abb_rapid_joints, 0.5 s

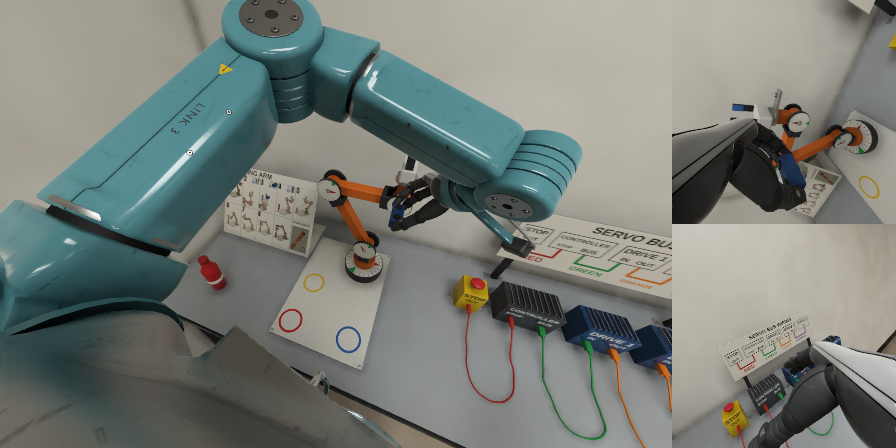R joints -41 15 34 141 53 -40 49, 322 -333 322, 61 62 -49, 73 -68 4, 96, tips 15 -12 123, 21 106 124, 4 106 125. L joints 116 7 -109 101 79 -109 88, 430 107 445, -13 56 -81, -97 -23 0, 45, tips 14 -16 125, 21 -76 126, 4 -76 125. Torso joints 495. Base. Head 32 44. Camera 91 43 735, 61 38 -70, 53 -85 0
T_ROB_R: MoveAbsJ [-40.7,14.7,33.9,141.2,53.4,-39.7,48.6], vmax, fine, tool0;
T_ROB_R: g_MoveTo 96.0;
T_ROB_R: Set_thumb [15.0,-12.0,123.1];
T_ROB_R: Set_index [21.2,105.6,124.3];
T_ROB_R: Set_middle [4.0,106.3,125.3];
T_ROB_L: MoveAbsJ [115.6,7.1,-108.6,101.2,78.7,-109.0,87.6], vmax, fine, tool0;
T_ROB_L: g_MoveTo 45.4;
T_ROB_L: Set_thumb [14.2,-15.8,124.6];
T_ROB_L: Set_index [21.0,-75.9,125.6];
T_ROB_L: Set_middle [4.1,-76.5,125.4];
Set_torso [494.6];
Set_base [0.0,0.0,0.0];
Set_head [31.9,44.4];

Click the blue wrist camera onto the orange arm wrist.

T_ROB_L: MoveAbsJ [111.5,-3.7,-104.9,67.3,69.9,-105.0,63.2], vmax, fine, tool0;
T_ROB_L: g_MoveTo 30.7;
T_ROB_L: Set_thumb [17.2,-55.6,111.6];
T_ROB_L: Set_index [19.8,-49.7,118.6];
T_ROB_L: Set_middle [4.9,-61.1,121.1];
Set_base [-0.1,0.1,0.0];
